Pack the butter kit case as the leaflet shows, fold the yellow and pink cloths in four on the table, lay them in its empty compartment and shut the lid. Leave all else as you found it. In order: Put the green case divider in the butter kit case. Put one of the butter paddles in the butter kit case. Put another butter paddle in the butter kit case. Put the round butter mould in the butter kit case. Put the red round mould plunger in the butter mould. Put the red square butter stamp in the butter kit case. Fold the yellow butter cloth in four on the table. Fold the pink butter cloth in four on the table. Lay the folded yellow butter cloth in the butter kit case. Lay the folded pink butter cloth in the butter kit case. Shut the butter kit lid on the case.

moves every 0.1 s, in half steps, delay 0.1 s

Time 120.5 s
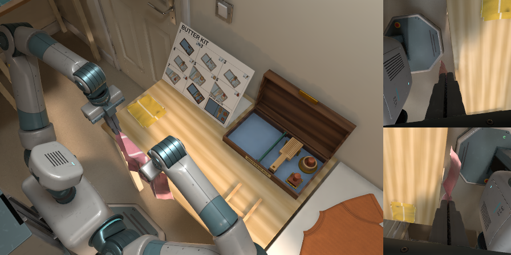C559 R463740357474593527430500429002e528713278 L428741393507600494570500572002e354681445

hold
hold
hold
R497498500
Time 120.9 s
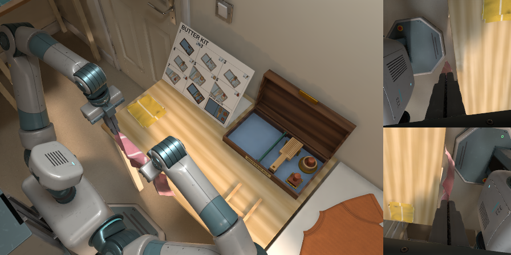C559 R463741357473593526430500429002e528713278 L428740392506600494570500571002e354681445

R496498501
hold
hold
hold
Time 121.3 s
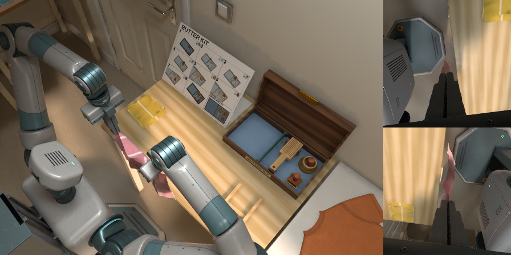C559 R463741357473593526430500429002e528712278 L428741392506600494570500571002e354681445

hold
hold
R499520501 L499520501
R501546504 L500546503
